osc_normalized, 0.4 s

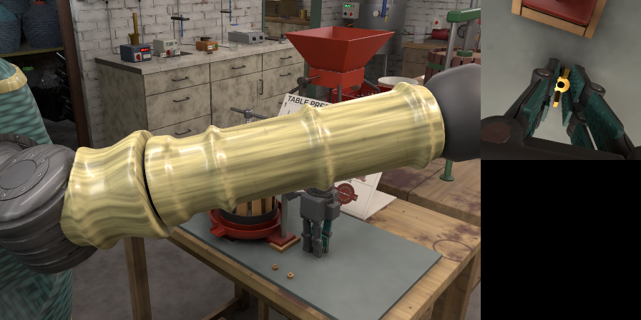R 666 -340 33, 0 0 -100, 98 -20 0, 15. Base. Camera -211 -692 652, 77 50 -39, 55 -84 0

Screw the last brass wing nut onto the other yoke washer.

[0.029, 0.017, 0.337, 0.003, 0.000, -0.117, 1.00, 0.000, 0.000, 0.000]
